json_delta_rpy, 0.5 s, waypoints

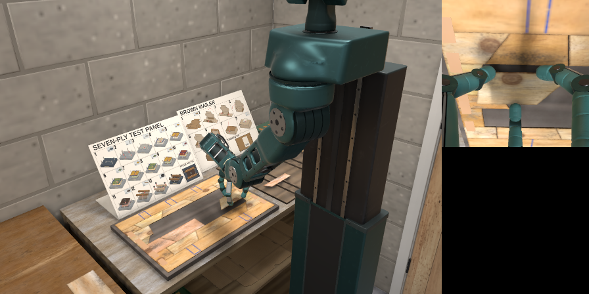R -108 -442 59, 0 5 -100, 91 -42 -2, 64, tips 0 -38 152, 34 20 152, -37 21 152. Base. Camera 686 490 867, -56 -70 -44, -77 63 -3

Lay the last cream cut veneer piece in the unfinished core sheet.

{"arm": {"position": {"x": -1.3, "y": 0.0, "z": -16.0}, "rotation": {"roll": -0.1, "pitch": 0.0, "yaw": -0.1}, "grip": 0.33, "thumb": {"thumb_x": 0.0, "thumb_y": 0.8, "thumb_z": -0.1}, "index": {"index_x": -3.4, "index_y": -1.6, "index_z": -0.8}, "middle": {"middle_x": 5.5, "middle_y": -3.3, "middle_z": -1.2}}, "base": {"forward": 0.2, "left": 0.0, "turn_left": 0.0}}
